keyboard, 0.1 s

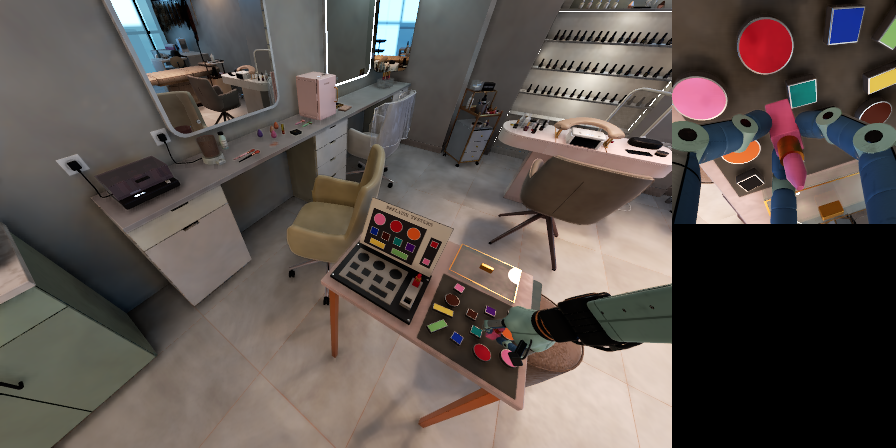R 433 626 236, -6 96 27, -23 -28 93, 20, tips 0 -19 146, 15 9 146, -15 8 145. Base. Camera 689, 0 69 73, 100 0 0

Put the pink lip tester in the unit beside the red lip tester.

> a18 r11 w10 e1 x15
